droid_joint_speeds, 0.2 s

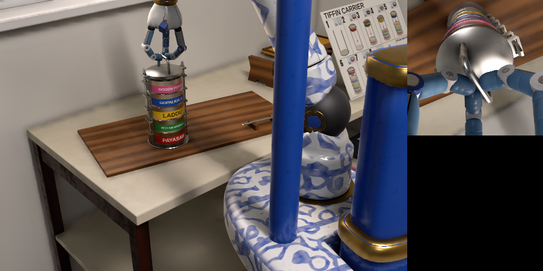R joints -41 23 -30 86 15 69 -30, 529 165 1086, 8 6 -100, 78 61 10, 3, tips 0 -8 131, 12 6 133, -7 2 130. Torso joints 534. Camera -723 571 1531, 82 -34 -46, -39 -92 -3

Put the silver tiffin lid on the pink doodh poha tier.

[0.01, 0.02, 0.01, 0.03, 0.01, -0.04, -0.01, 1.00, 0.000, 0.000, 0.000, 0.000, 0.000, 0.000, 0.000, 0.000, 0.000, 0.000]
